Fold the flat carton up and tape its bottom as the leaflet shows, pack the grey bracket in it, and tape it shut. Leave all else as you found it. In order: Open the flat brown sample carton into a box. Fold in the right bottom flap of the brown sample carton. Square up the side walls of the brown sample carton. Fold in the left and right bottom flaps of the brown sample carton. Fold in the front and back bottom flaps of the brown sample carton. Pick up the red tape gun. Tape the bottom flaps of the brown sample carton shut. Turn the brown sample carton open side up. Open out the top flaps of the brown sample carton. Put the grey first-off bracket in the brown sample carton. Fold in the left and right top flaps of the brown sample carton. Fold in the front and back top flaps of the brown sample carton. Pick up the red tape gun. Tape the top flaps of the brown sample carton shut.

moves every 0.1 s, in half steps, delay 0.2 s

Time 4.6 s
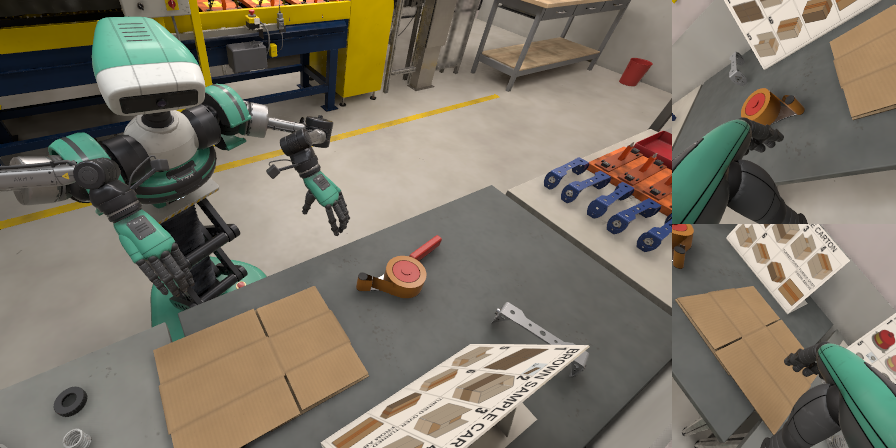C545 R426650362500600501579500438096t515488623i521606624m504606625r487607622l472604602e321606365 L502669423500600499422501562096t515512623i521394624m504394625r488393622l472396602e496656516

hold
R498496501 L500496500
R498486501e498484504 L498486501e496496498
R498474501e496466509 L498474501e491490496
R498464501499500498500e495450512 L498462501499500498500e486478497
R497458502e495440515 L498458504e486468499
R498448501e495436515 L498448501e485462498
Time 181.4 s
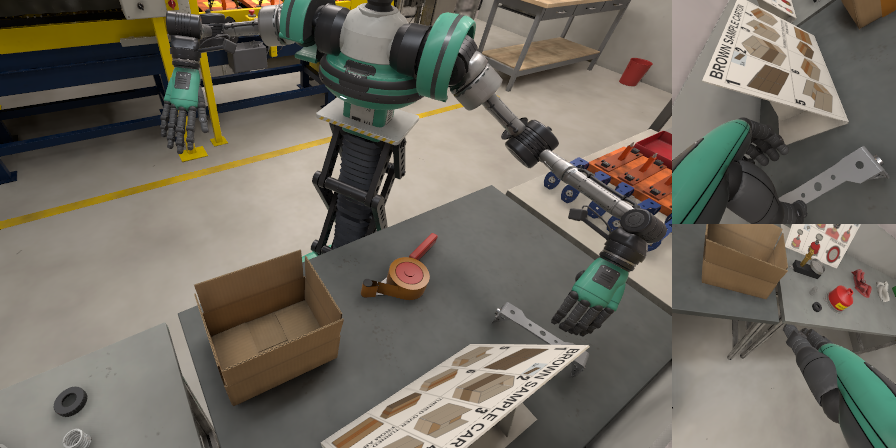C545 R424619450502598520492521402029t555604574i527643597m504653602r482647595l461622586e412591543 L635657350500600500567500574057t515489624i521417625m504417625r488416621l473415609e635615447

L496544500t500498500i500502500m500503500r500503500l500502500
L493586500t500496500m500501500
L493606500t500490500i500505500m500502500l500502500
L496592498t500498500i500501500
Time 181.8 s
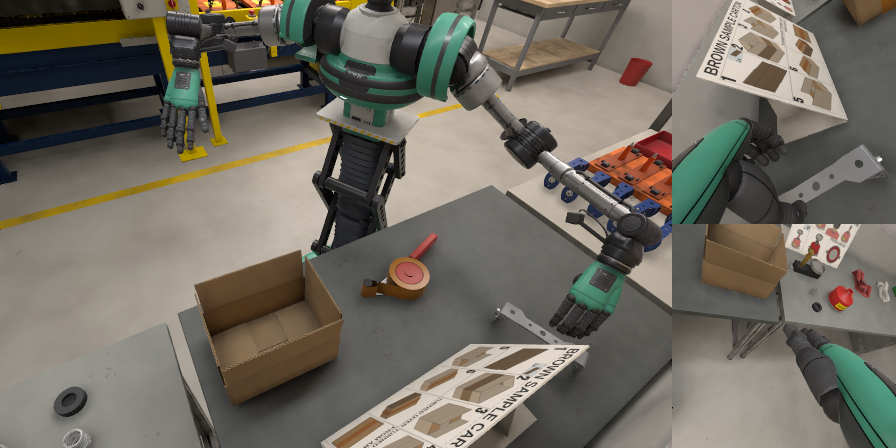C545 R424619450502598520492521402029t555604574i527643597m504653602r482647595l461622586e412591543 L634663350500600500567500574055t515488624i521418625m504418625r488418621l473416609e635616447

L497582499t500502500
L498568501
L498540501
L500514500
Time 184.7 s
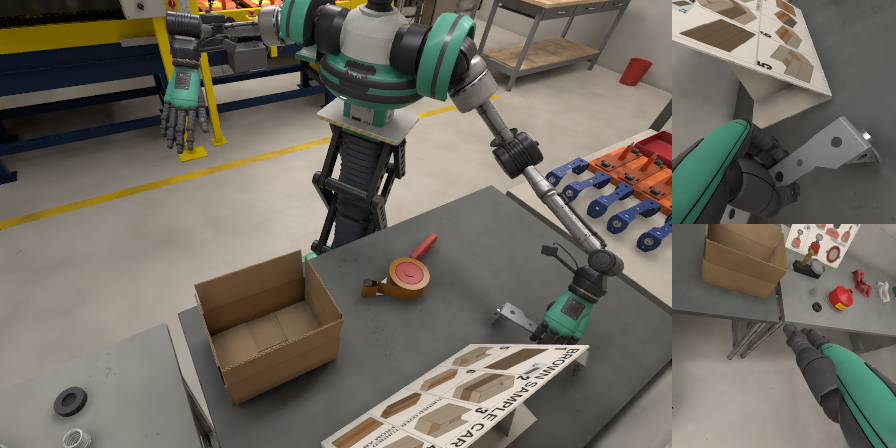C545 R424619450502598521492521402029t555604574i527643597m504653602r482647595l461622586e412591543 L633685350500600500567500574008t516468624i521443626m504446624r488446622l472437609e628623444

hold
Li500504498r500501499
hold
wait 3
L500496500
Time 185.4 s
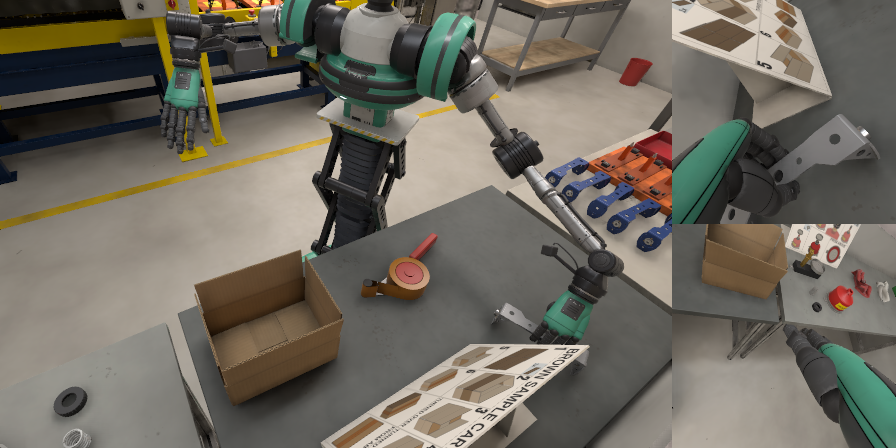C545 R424619450502598521492521402029t555604574i527643597m504653602r482647595l461622586e412591543 L633685350500600500567500574006t516467624i521443625m504447624r487446621l473437609e628623444

hold
hold
hold
Le493508500
Le485514498
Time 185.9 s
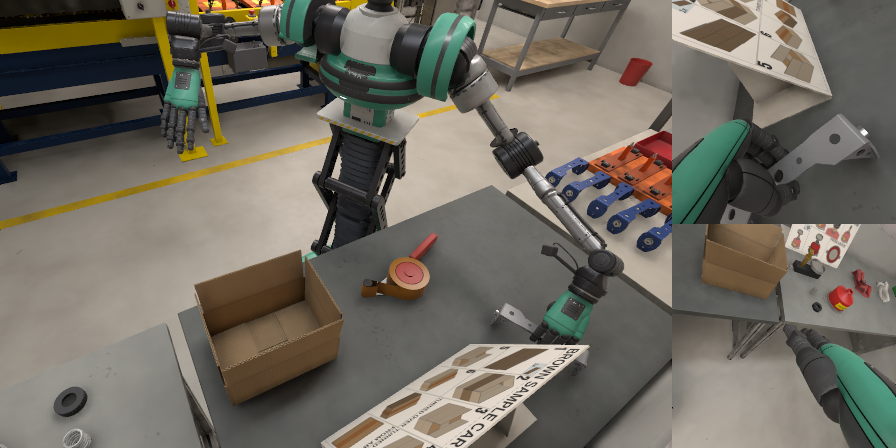C545 R424619450502598521492521402029t555604574i527643597m504653602r482647595l461622586e412591543 L633685350500600500567500574006t516467624i521443625m504447624r487446621l473437609e628623444

L498486501
L498462501t499495499l499500500
L500434500
L500410500
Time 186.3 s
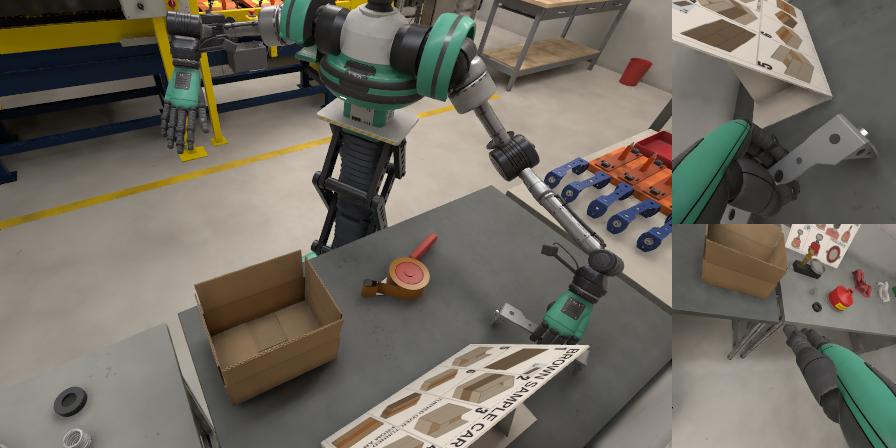C545 R424619450502598521492521402029t555604574i527643597m504653602r482647595l461622586e412592543 L633684350500600500567500574006t516467624i521443625m504447624r487446621l473437609e626624444

L500394500
L498388501
L500386500
L500386500
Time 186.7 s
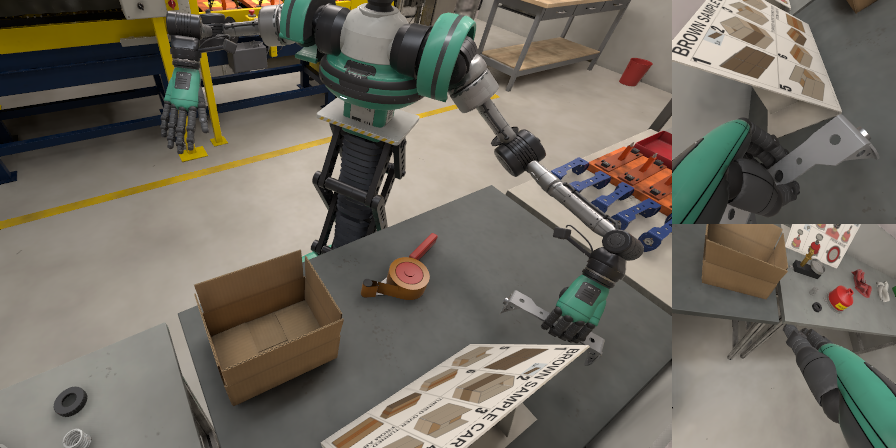C545 R424619450502598521492521402029t555604574i527643597m504653602r482647595l461622586e412592543 L633668350500600500567500574007t515467624i521443625m504447624r487446621l472437609e630621446

L500386500
L498386501
L497386499
L496388500
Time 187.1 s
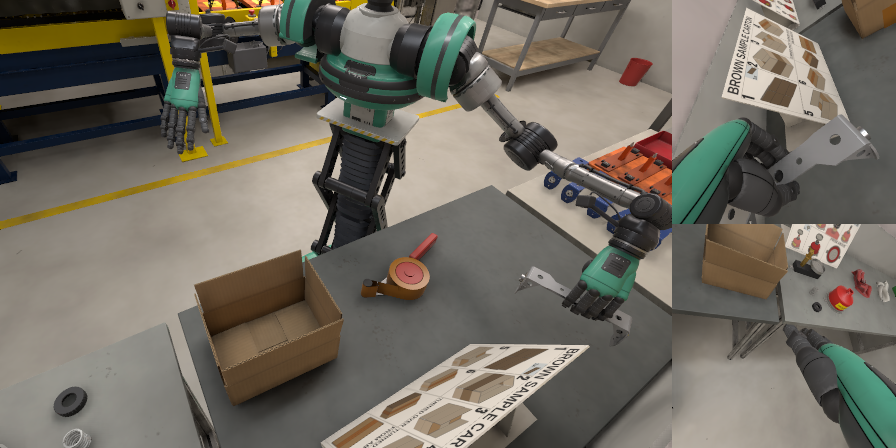C545 R424619450502598521492521402029t555604574i527643597m504653602r482647595l461622586e412592543 L633645350500600500567500574007t515467624i521443625m504447624r487446621l472437609e634615445

L486400504
L470416508e511470491
L451436511e508482498
L430456516500498500500
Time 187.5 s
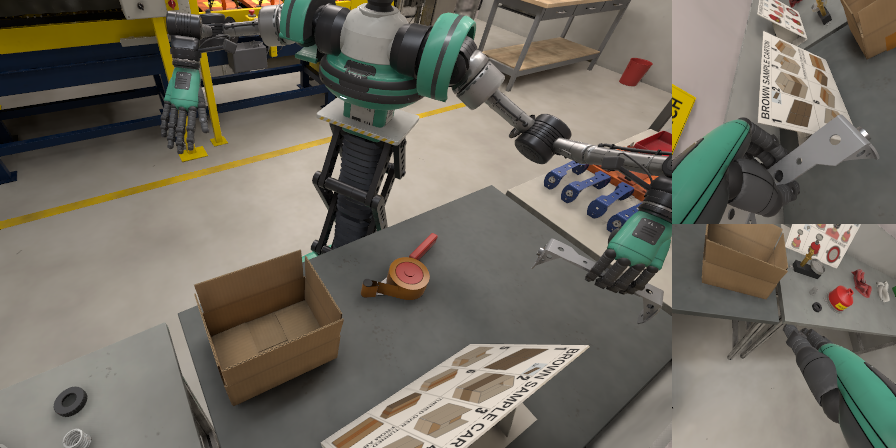C545 R424619450501598521492521402029t555604574i527643597m504653602r482647595l461622586e412592543 L632624350500600500567500574007t515467624i521443625m504447624r487446621l472437609e637608441

L413474522501496502500
L400488524501494502500
L394494526
L393498527500496500500
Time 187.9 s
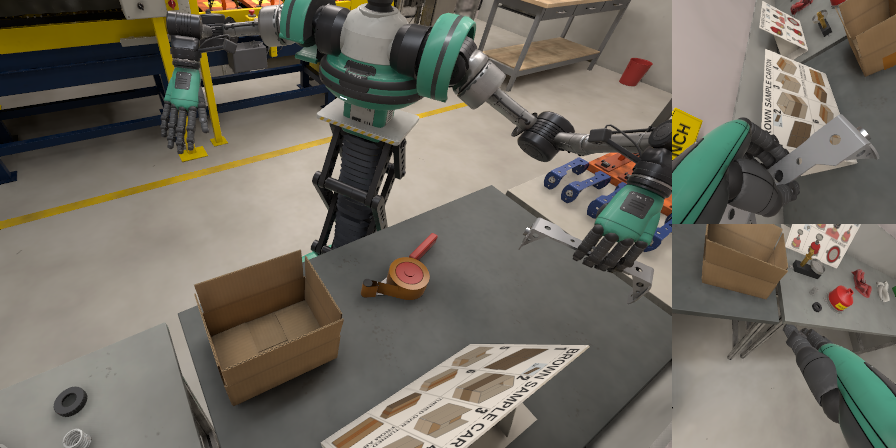C545 R424619450501598521492521402029t555604574i527643597m504653602r482647595l461622586e412592543 L619614353500600500566500575007t515467624i521443625m504447624r487446621l472437609e637607441

L393496527500496500500
L391496525500496500500
L391496525501496502500
L393498524501496502500
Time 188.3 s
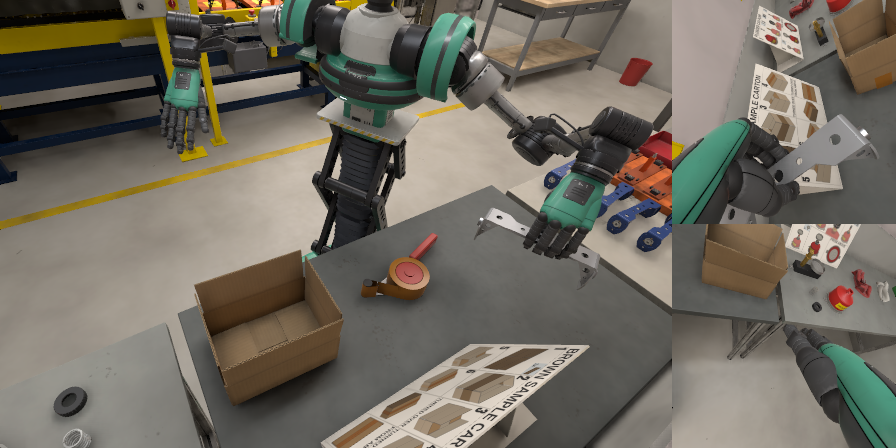C545 R424619450501598521492521402029t555604574i527643597m504653602r482647595l461622586e412592543 L597613358501600500563500578007t515467624i521443625m504447624r487446621l472437609e636610442

L394496526501496502500
L393496527498496501500
L391496525498496501500
L391496525499496503500e494446459
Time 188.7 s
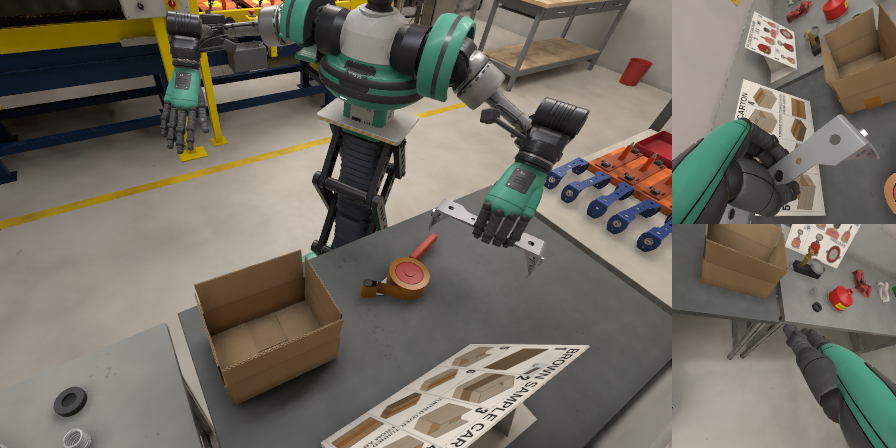C545 R424619450501598521492521402029t555604574i527643597m504653602r482647595l461622586e412592543 L575613364501600501561499579007t515467624i521443625m504447624r487446621l472437609e635607439

L398494524501496502500e489440453
L406496521501496502500
L411496518498494501500
L401496521
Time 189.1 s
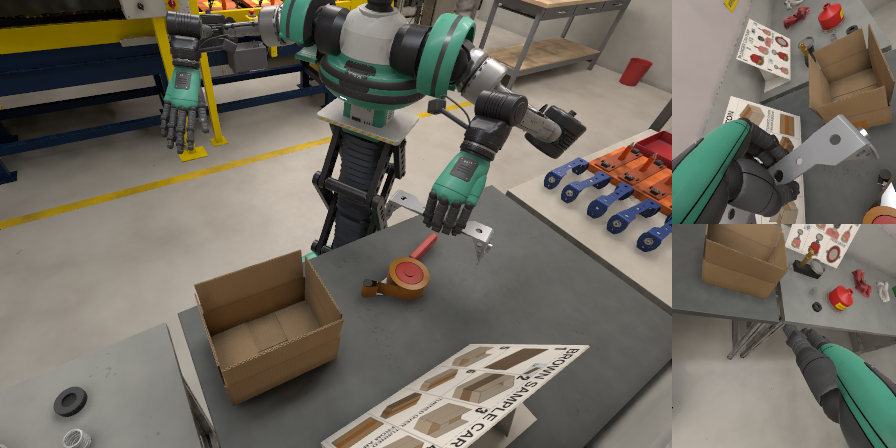C545 R424619450501598521492521402029t555604574i527643597m504653602r482647595l461622586e412592543 L553613369501600501559499581007t515467624i521443625m504447624r487446621l472437609e634596430

L393496524498496501500
L390494526500496500500
L391494525500496500500
L391494525498496501500
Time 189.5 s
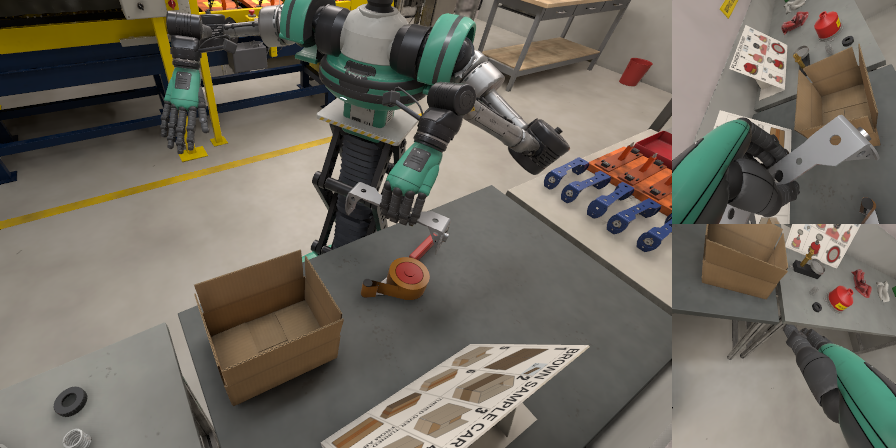C545 R424619450501598521492521402029t555604574i527643597m504653602r482647595l461622586e412592543 L531613374500600500556500583007t515467624i521443625m504447624r487446621l472436609e614605416

L393496527498496501500
L393496527500496500500
L394496526500496500500
L394496526498496501500
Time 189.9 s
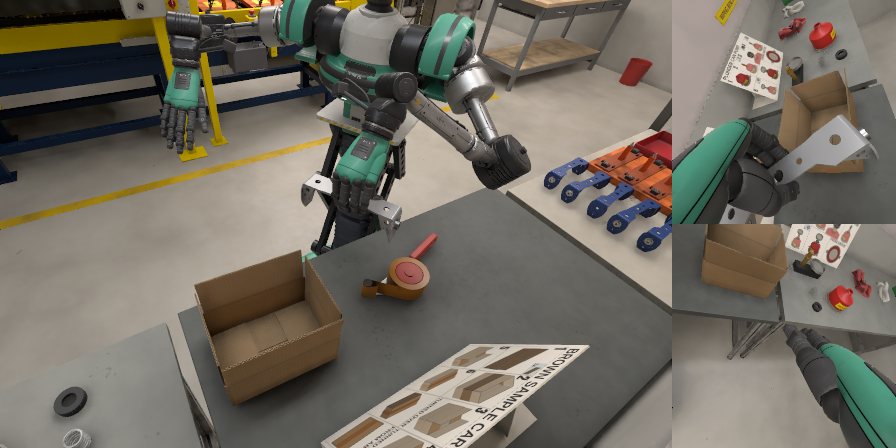C545 R424619450501598521492521402029t555604574i527643597m504653602r482647595l461622586e412592543 L511612379500600500554500584007t515467624i521443625m504447624r487446621l472436609e597608411

L393496527498496501500
L393496527498496501500
L402496523
L439498515
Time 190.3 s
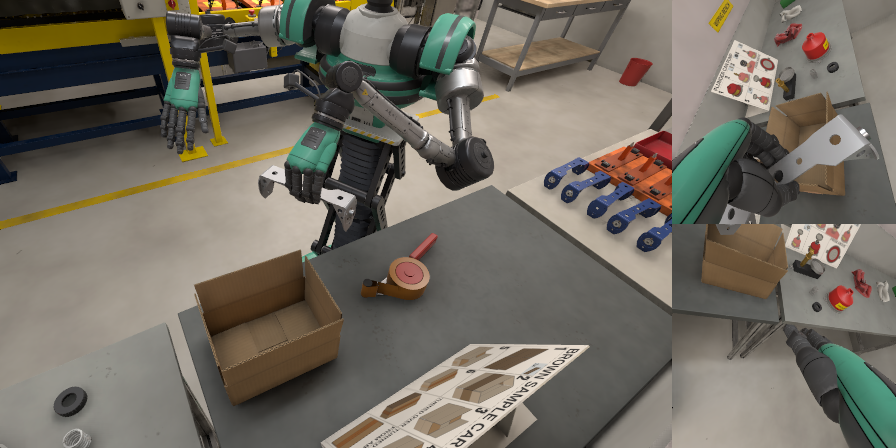C545 R424619450501598521492521402029t555604574i527643597m504653602r482647595l461622586e412592543 L487612385501600500551500586007t515467624i521443625m504447624r487446621l472436609e570606408

hold
L503498501501498502500
hold
hold
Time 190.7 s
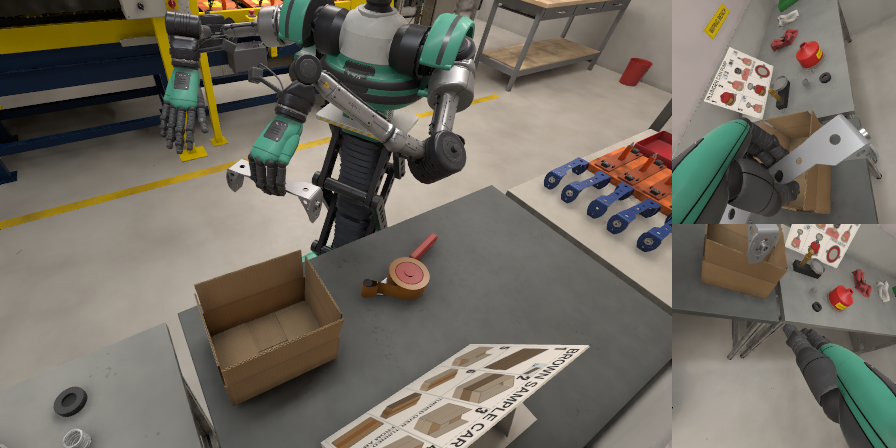C545 R424619450502598521492521402029t555604574i527643597m504653602r482647595l461622586e412592543 L476612388501600500550500587007t515467624i521443625m504447624r487446621l472436609e563605409

hold
hold
hold
L500500500
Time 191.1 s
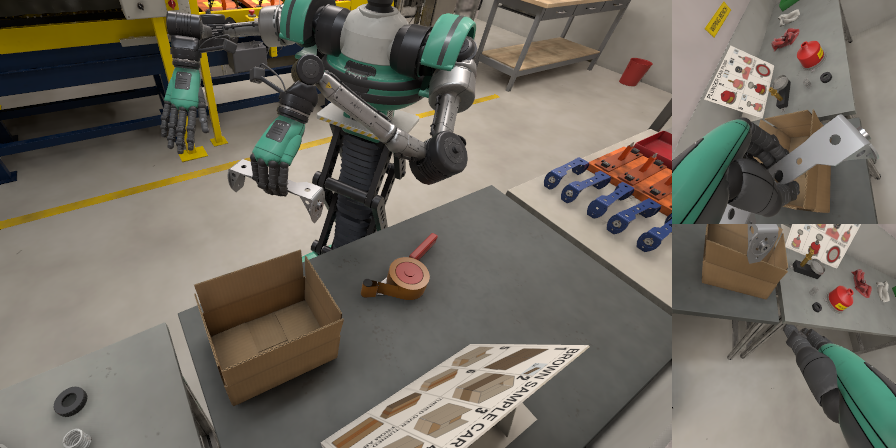C545 R424619450501598521492521402029t555604574i527643597m504653602r482647595l461622586e412592543 L476612388500600500549500587007t515467624i521443625m504447624r487446621l472436609e563605409

hold
hold
hold
hold
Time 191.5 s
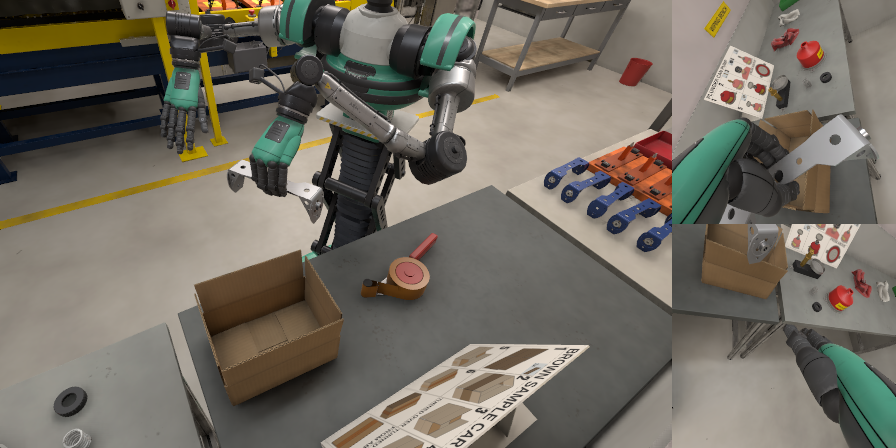C545 R424619450502598521492521402029t555604574i527643597m504653602r482647595l461622586e412592543 L476612388500600500549500587007t515467624i521443625m504447624r487446621l472436609e563606409

B501498502
B503493509
B507485519
L496498500 B511477528
B515470537
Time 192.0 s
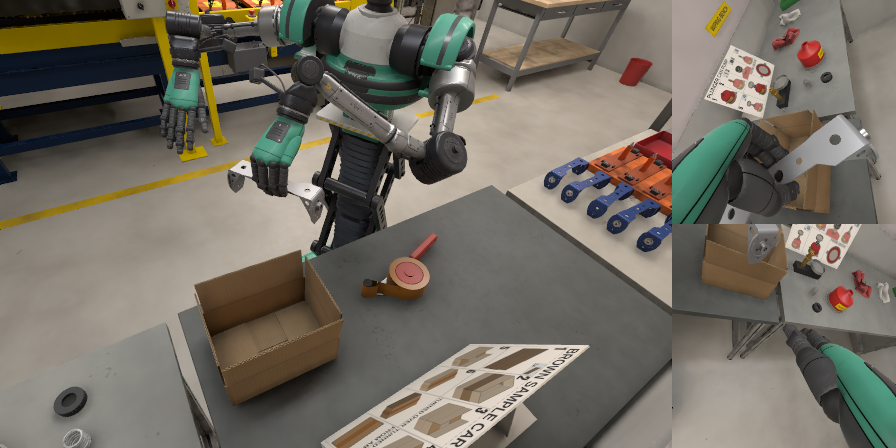C545 R424618449501598521493521402029t555604574i527643597m504653602r482647595l461622586e411592542 L477612387500600500549500587007t515467624i521443625m504447624r487446621l472436609e563606410

B519463546
B523457555
B526451562
B529447569
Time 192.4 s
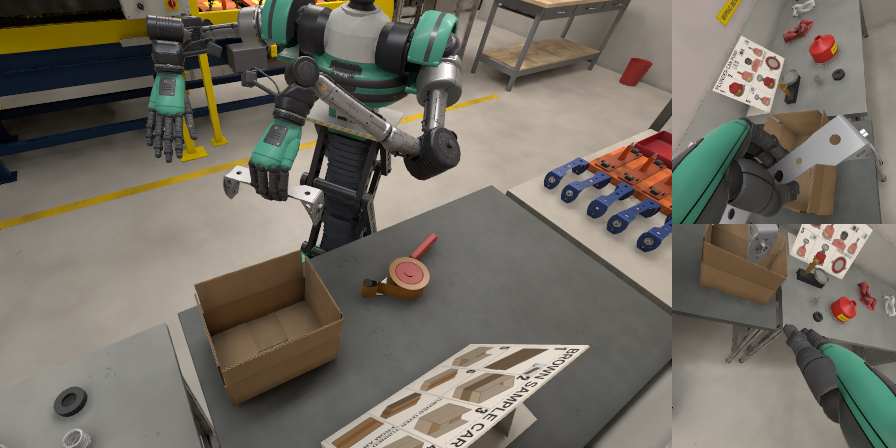C545 R417619439499598520503520402029t555604574i527643597m504653602r482647595l461622586e395592530 L476612383500600500540500592007t515467624i521443625m504447624r487446621l472436609e559606414

B531442574
B534439579
B535436582
B537434584
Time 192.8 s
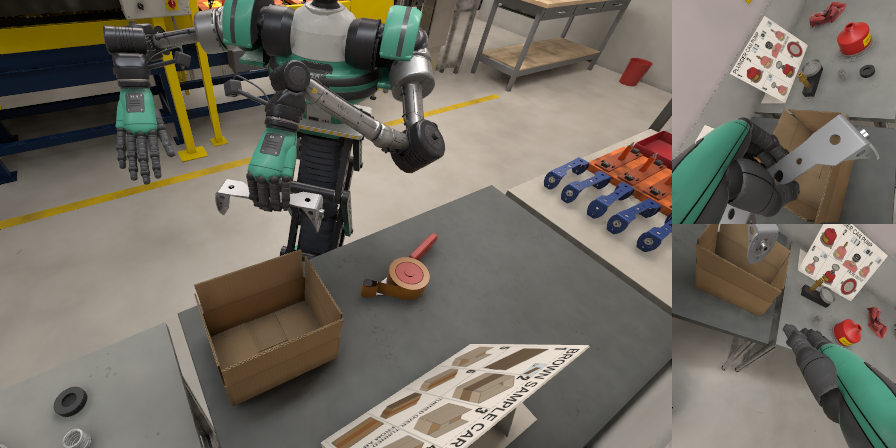C545 R408618418495598520521520404029t555604574i527643597m504653602r482647595l461622586e368592503 L476612374500600500522500598007t515467624i521443625m504447624r487446621l472436609e552606420

B537433585
B537434586
B536435584
B535437581
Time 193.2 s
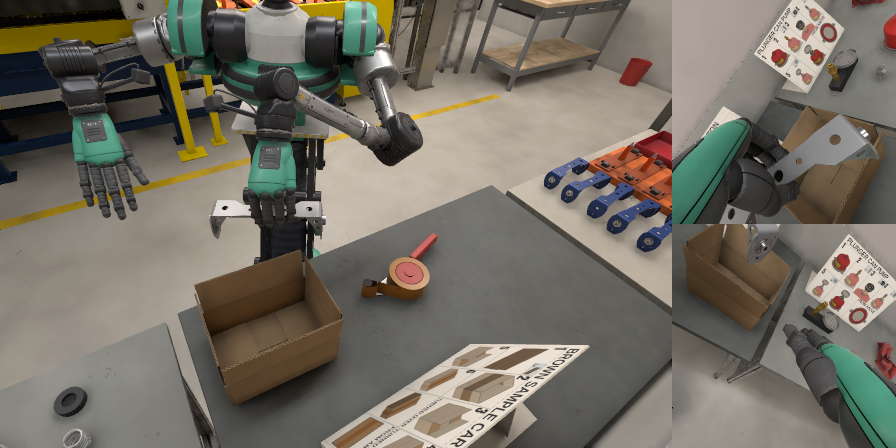C545 R401619390491598518543520412029t555604574i527643597m504653602r482647595l461622586e343592464 L477612363500600500498500600007t515467624i521443625m504447624r487446621l472436609e541606426

B533439578
B531443574
B528447568
B525453560
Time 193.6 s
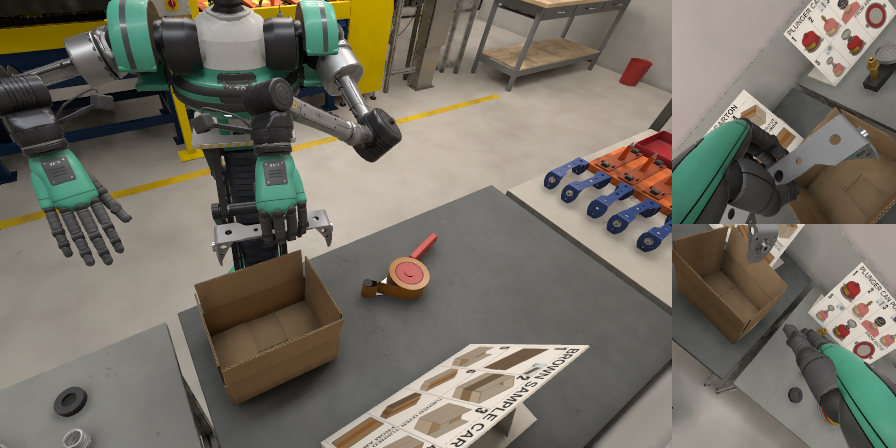C545 R401619361487598516562521425029t555604574i527643597m504653602r482647595l461622586e328592420 L482612353500600500475500597007t515467624i521443625m504447624r487446621l472436609e530606429

B522458553
B519464545
B514471536
B510479527
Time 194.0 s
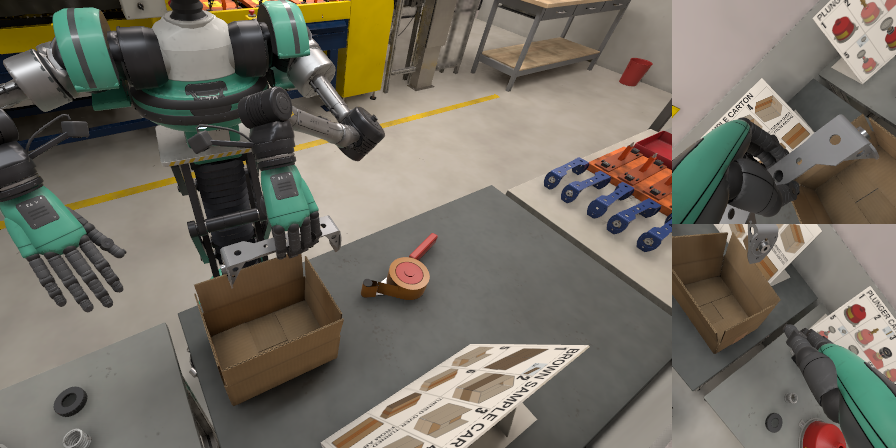C545 R407619338484598513576521438029t555604574i527643597m504653602r482647595l461622586e324592379 L487612346500600500457500590007t515467624i521443625m504447624r487446621l472436609e519605430

B506486517
hold
hold
hold
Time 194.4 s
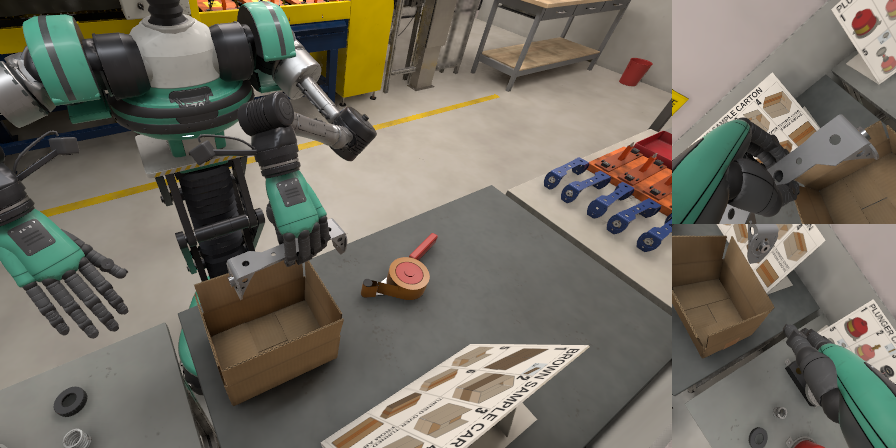C545 R410619330483598512580521443029t555604574i527643597m504653602r482647595l461622586e324592368 L490612343500600500451500587007t515467624i521443625m504447624r487446621l472436609e516605429

L480534498500502500500
L456574489500504500500
L446600488500504500500
L455600492499504498500
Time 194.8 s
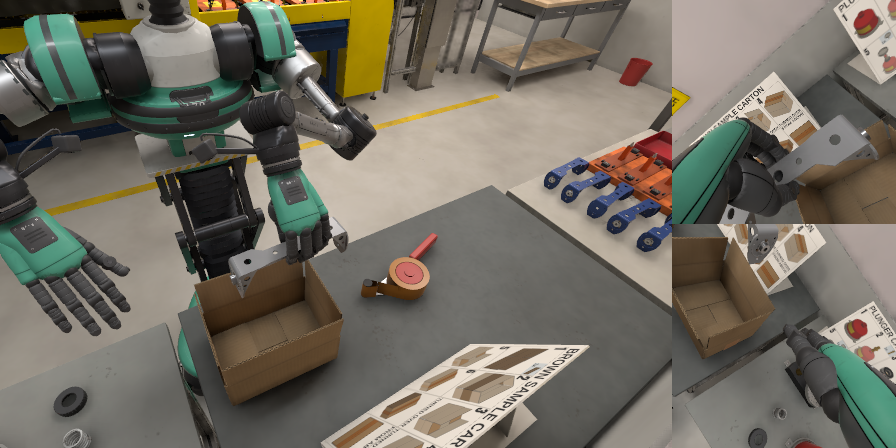C545 R410618332483598512580521443029t555604574i527643597m504653602r482647595l461622586e324592369 L489614344500600500451500587007t515467624i521443625m504447624r487446621l472436609e516606430

L473604497
L488606500
L498610501e497536530
L499610503e496532528
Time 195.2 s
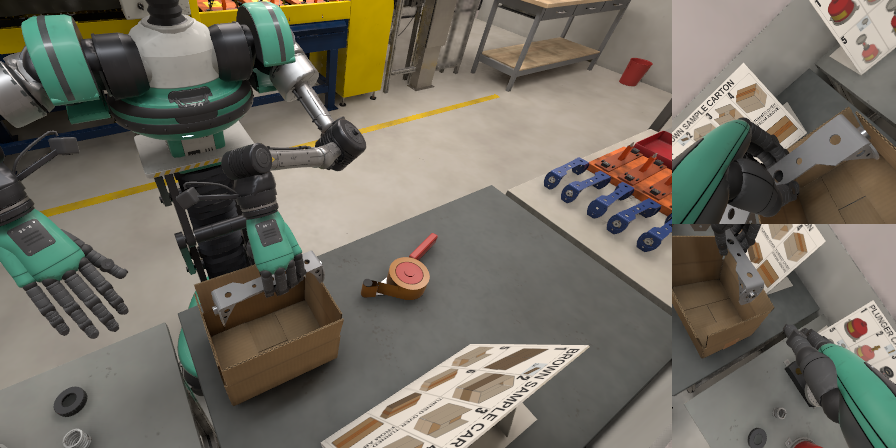C545 R410619331483598512580521443029t555604574i527643597m504653602r482647595l461622586e324592369 L480635341501600500453500589007t515467624i521443625m504447624r487446621l472436609e511616432

L500604500e493530527
L498596501e490528522
L498578501
L499564503
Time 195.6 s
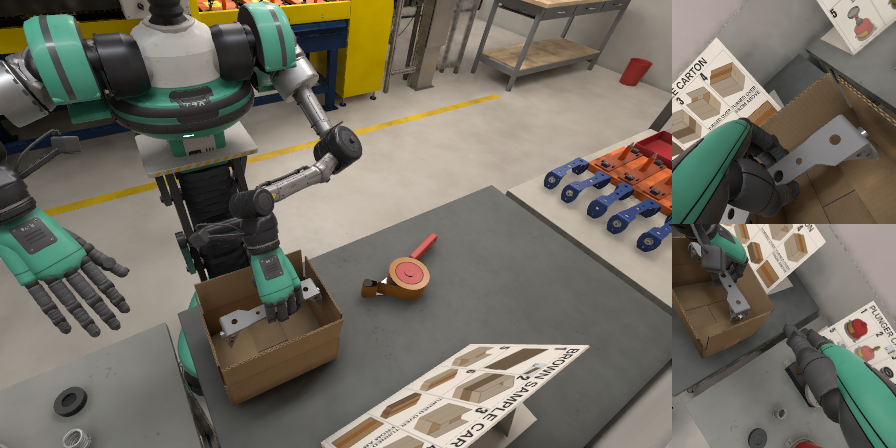C545 R410619331483598512580521443029t555604574i527643597m504653602r482647595l461622586e324592369 L480658342500600500453500589007t515467624i521443625m504447624r487446621l472436609e510623438

L500548500498500501500
L499548503
L500544500
L500542500
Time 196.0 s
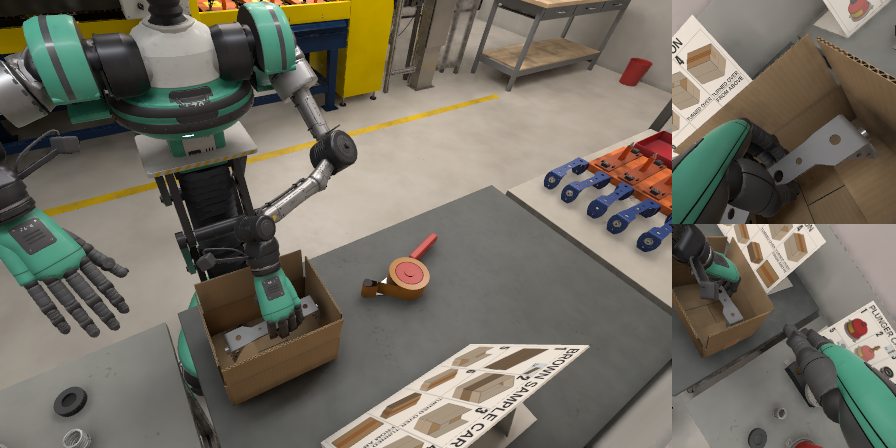C545 R410619331483598512580521443029t555604574i527643597m504653602r482647595l461622586e324592369 L480672342500600500453500589007t515467624i521443625m504447624r487446621l472436609e508627440

L500526500
hold
hold
hold
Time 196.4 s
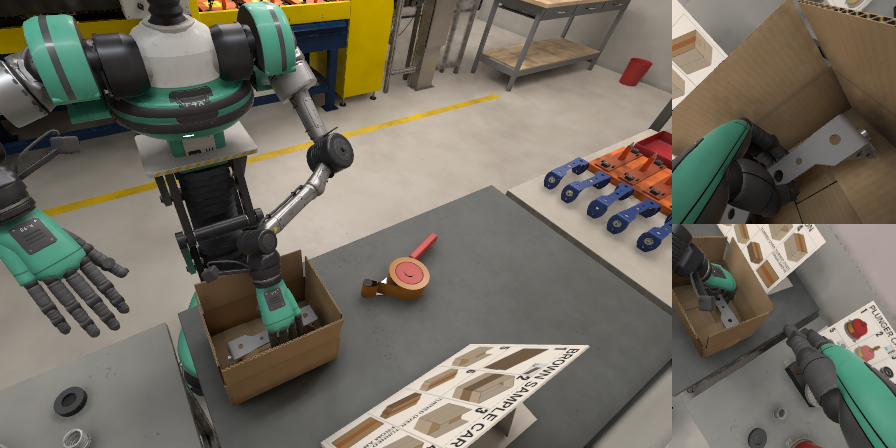C545 R410619331483598512580521443029t555604574i527643597m504653602r482647595l461622586e324592369 L480681342500600500454500589007t515467624i521443625m504447624r487446621l472436609e506629441

hold
hold
L501496502
hold
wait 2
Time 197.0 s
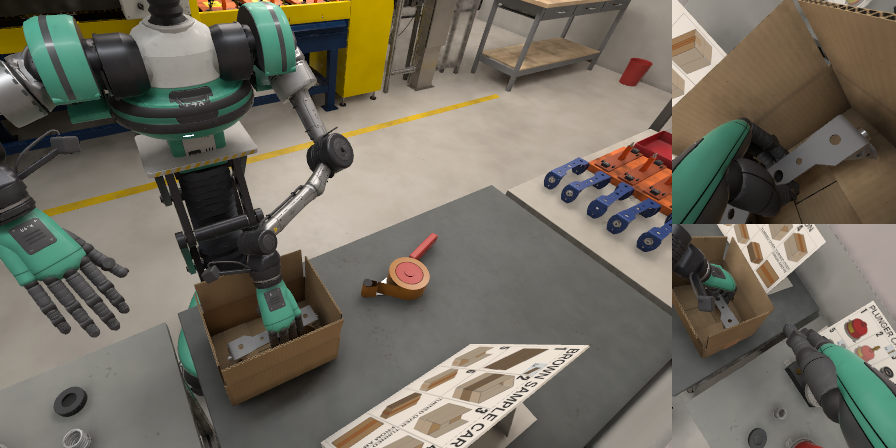C545 R410619331483598512580521443029t555604574i527643597m504653602r482647595l461622586e324592369 L480681342500600500453500589007t515467624i521443625m504447624r487446621l472436609e506629441

L500500500
L500504500
L500508500
L498510501
L498510501
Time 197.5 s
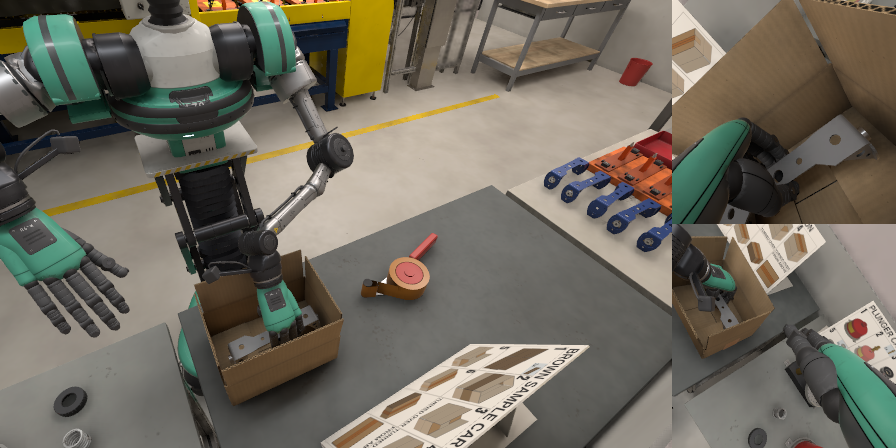C545 R410619331483598512580521443029t555604574i527643597m504653602r482647595l461622586e324592369 L480681342500600500454500589007t515467624i521443625m504447624r487446621l472436609e506629441

L501508502
L501504502
hold
hold
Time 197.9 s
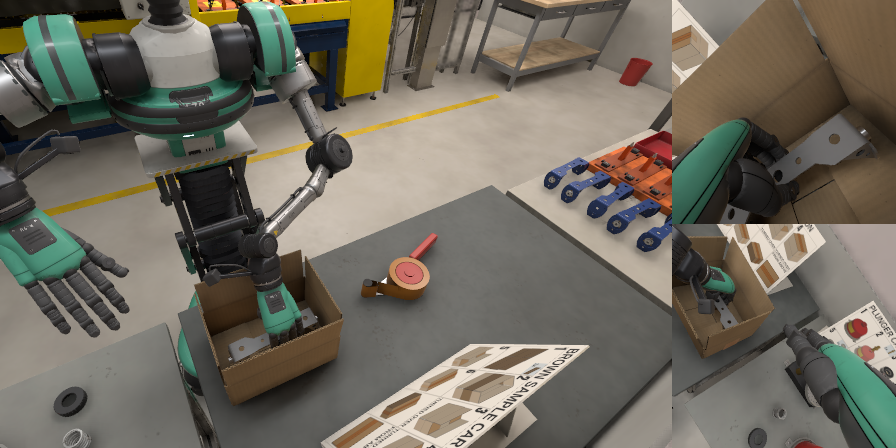C545 R410619331483598512580521443029t555604574i527643597m504653602r482647595l461622586e324592369 L480683342500600500453500589006t515466624i521443625m504447624r487446621l472436609e505630442

L500502500t500497499i500502500
Lt500499500i500501500r500501500
L500502500t500501500i500499500m500499500r500499500l500499500
Lt500502500i500499499m500498500r500497500l500498500
Lt500503500i500498500m500497500l500497500
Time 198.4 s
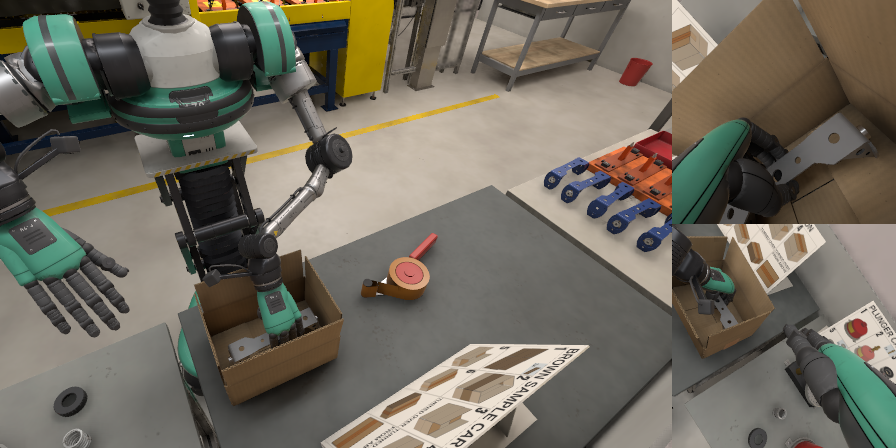C545 R410619331483598512580521443029t555604574i527643597m504653602r482647595l461622586e324592369 L480684342500600500453500589007t515467624i521442625m504447624r487446621l472436609e505630442

Lt500503500i500497500m500497500r500496500l500497500
Lt500507500i500492500m500489500r500491500l500493500
Lt500511500i500487500m500487500r500486500l500489500
Lt500514500i500485501m500484501r500483500l501488500
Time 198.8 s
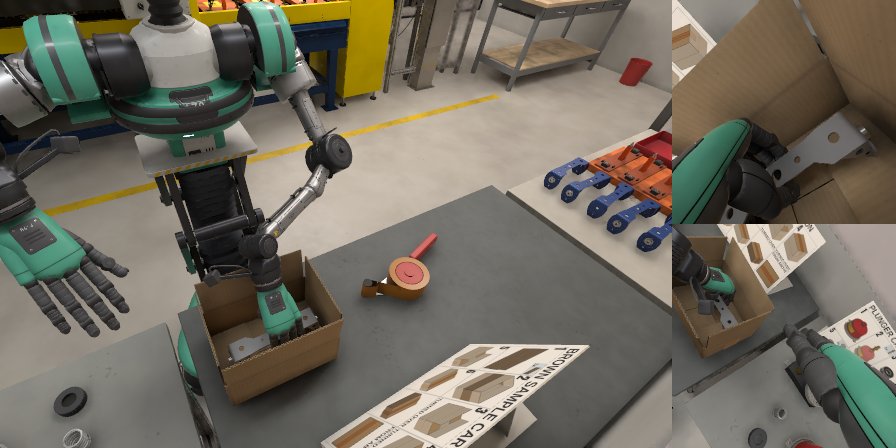C545 R410619331483598512580521443029t555604574i527643597m504653602r482647595l461622586e324592369 L480684342500600500453500589013t515470624i521440625m504444624r487442621l472433609e505630442

Lt500509500m500487501r500487500
Ll500497500
hold
hold
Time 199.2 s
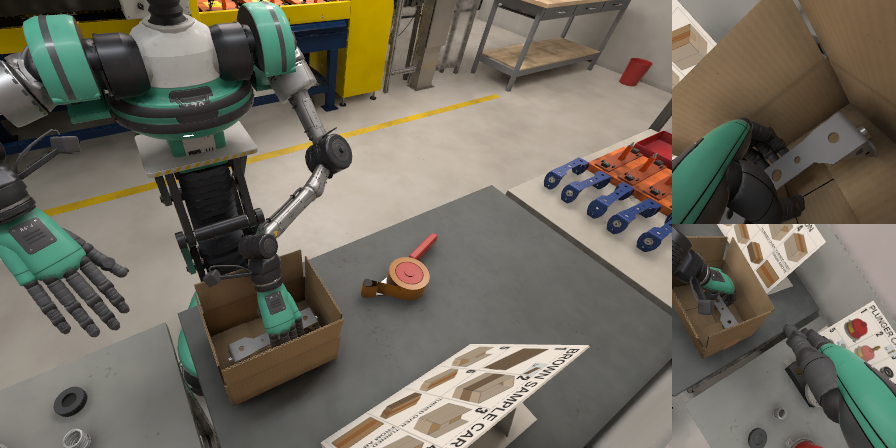C545 R410619331483598512580521443029t555604574i527643597m504653602r482647595l461622586e324592369 L480684342500600500453500589044t515483624i521424626m504424625r487423621l473420609e505630442

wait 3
L500454500
L499410498e522474489
L501384497e524466481
L499386498e520466479
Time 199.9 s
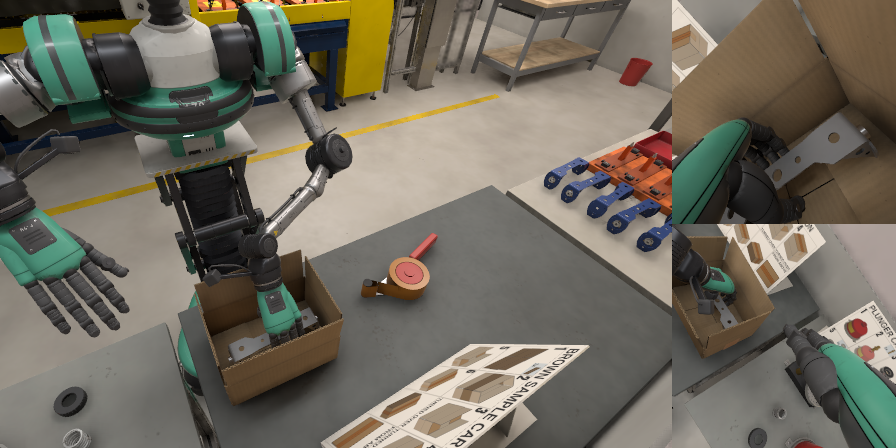C545 R410619331483598512580521443029t555604574i527643597m504653602r482647595l461622586e324592369 L480678342500600499454501589045t515484624i521424626m504423625r487423621l472420609e507628441

L499386498
R503498501 L499388498502500499500
R507496500 L499402498
R512496500502502499500 L502420499503498501500
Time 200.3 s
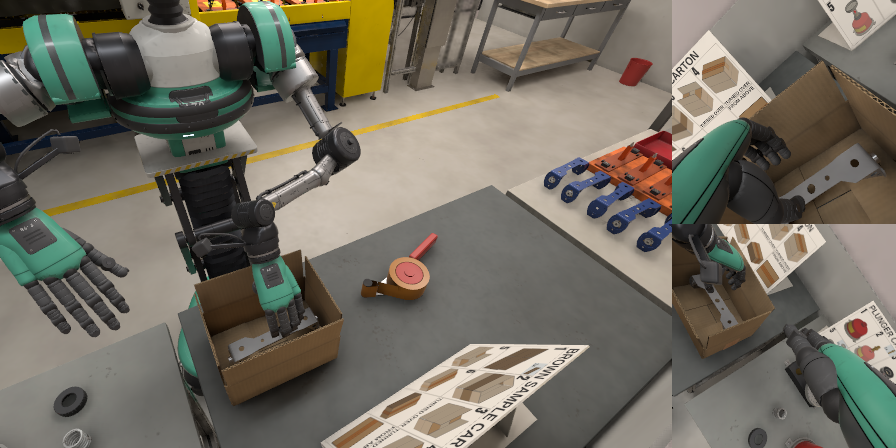C545 R410619331483598512580521443029t555604574i527643597m504653602r482647595l461622586e324592369 L480655341500600499453501588045t515484624i521424626m504423625r487423621l472420609e510622437

R515496498511514498500 L508436502504490511500
R517494497520528498500 L515446505506480522500
R520494495526538496500 L520454509507472528500
R525492495528540497500 L523456512507470531500
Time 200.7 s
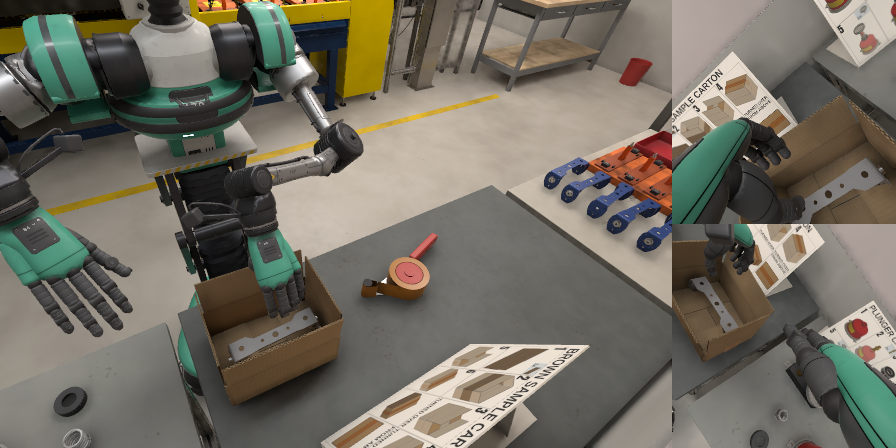C545 R412618331484598515578522441029t555604574i527643597m504653602r482647595l461622586e326593367 L480641341498600501451498587045t515484624i521424626m504423625r487423621l472420609e511618433

R527492495530542496500 L528460516508470533500
R530490496530542496500 L532464518508470533500e509494504
R531490498528542497500 L532470518508470533500
R531492498528542497500 L529472518508470533500
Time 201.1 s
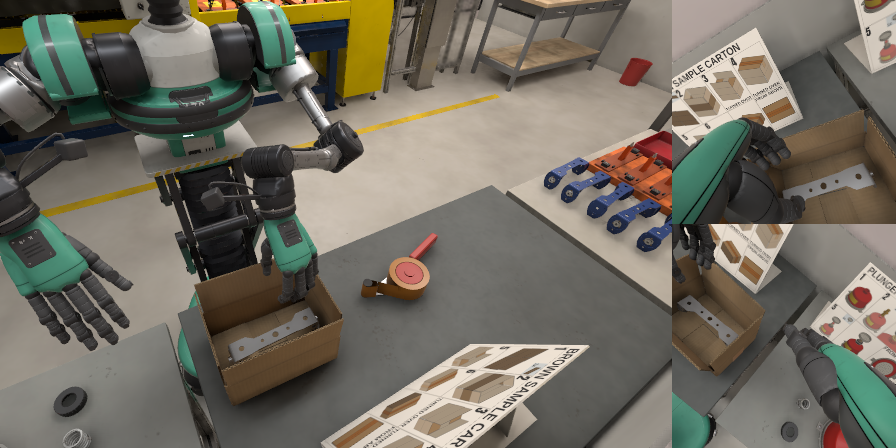C545 R418616331496592540557535426029t555604574i527643597m504653602r482647595l461622586e336597362 L485631344473596503435480573045t515484624i521424626m504423625r487423621l472420609e511617433

R531492498527542495500 L527476519509470532500
R530492496529542494500 L526478517509470532500e511496507
R528490497530542496500 L526478517508470533500e527486514
R528492497530542496500 L528478516508468533500e536478521
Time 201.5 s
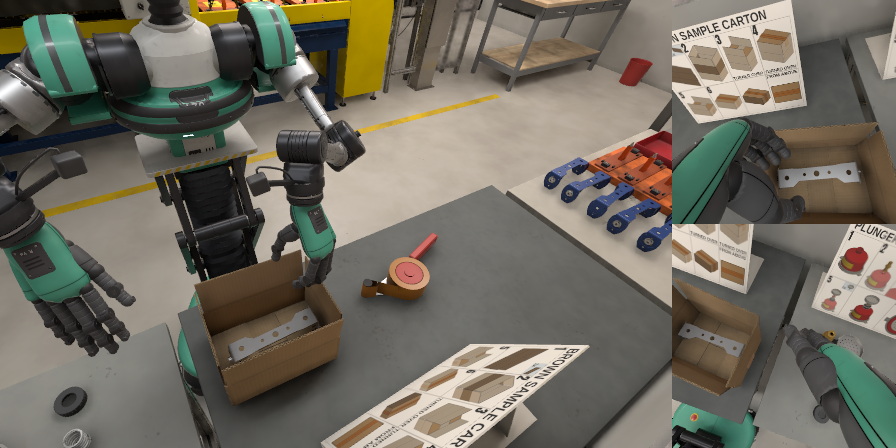C545 R424614331511583555538548421029t555604574i527643597m504653602r482647595l461622586e341599359 L489626347454589500429462559045t515484624i521424626m504423625r487423621l472420609e512617434

R531492500529542494500 L527478519508468533500e537476522
R529492502527542495500 L527476519508470533500e537474527
R529492502528542497500 L526478520508470533500e536476530
R528490500530542496500 L525478518508470533500e536476532
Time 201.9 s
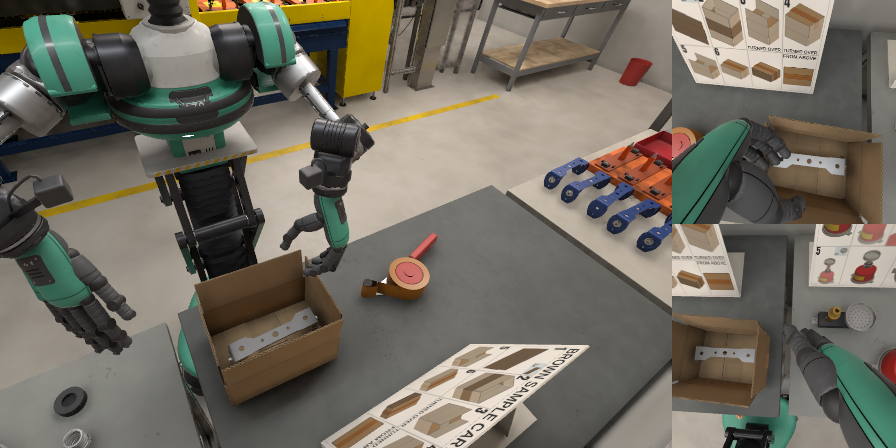C545 R431612331532569565516563424029t555604574i527643597m504653602r482647595l461622586e345600358 L494621350435576493428443540045t515484624i521424626m504423625r487423621l472420609e518614438

R529492502530542496500 L525480518508470533500e534476533
R529494502530542496500 L526480520508470533500e527486533
R531492500529542494500 L524478521508470533500
R530492503529542494500 L524478521508470533500
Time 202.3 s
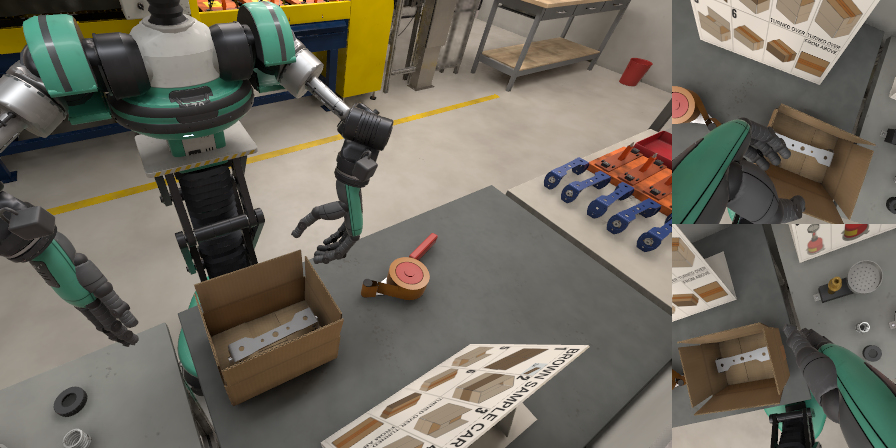C545 R438610331553554565497578438029t555604574i527643597m504653602r482647595l461622586e349602357 L498616354422560481437425522045t515484624i521424626m504423625r487423621l472420609e525609444

R528492504528542497500 L523478519508470533500
R530492503530542496500 L523480519508470533500
R530492503530542496500 L521480520508470533500
R528492504527538495500 L520482518508472530500
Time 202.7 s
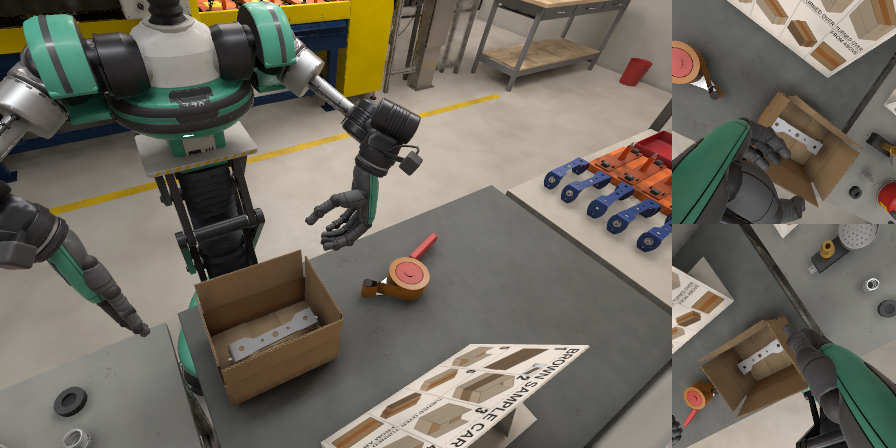C545 R445608331573539556484589458029t555604574i527643597m504653602r482647595l461622586e350605358 L503611357416542466453412505045t515484624i521424626m504423625r487423621l472420609e528610450

R518494503517526497500 L512486512504482519500
L505494504
hold
hold
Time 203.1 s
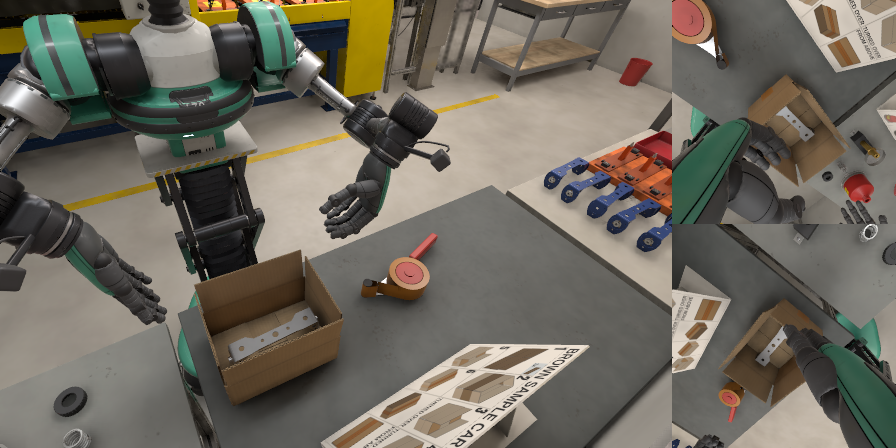C545 R451606331587528541479596480029t555604574i527643597m504653602r482647595l461622586e351607358 L507607360417528451472404494045t515484624i521424626m504423625r487423621l472420609e528612454

hold
hold
hold
R502500499
